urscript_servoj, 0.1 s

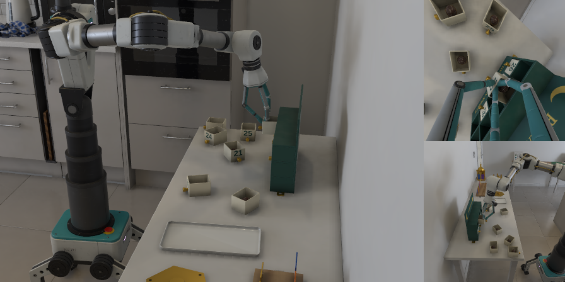R joints 107 30 -114 92 93 -63 65, 707 -113 148, 22 8 -97, 97 -8 21, 0, tips 0 -4 197, 3 5 199, -4 5 199. Torso joints 356. Base. Camera 695 -1852 879, -9 90 -42, 100 10 0
servoj([1.8592, 0.5248, -1.9922, 1.6016, 1.6241, -1.0990, 1.1264])
rq_move(255)
set_thumb([0.000, -0.004, 0.197])
set_index([0.003, 0.005, 0.199])
set_middle([-0.004, 0.005, 0.199])
set_torso([0.356])
set_base([0.000, 0.000, 0.0000])

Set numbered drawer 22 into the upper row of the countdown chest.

servoj([1.8574, 0.5246, -1.9900, 1.5967, 1.6260, -1.0990, 1.1125])
rq_move(139)
set_thumb([0.000, 0.036, 0.175])
set_index([-0.045, -0.026, 0.162])
set_middle([0.044, -0.026, 0.162])
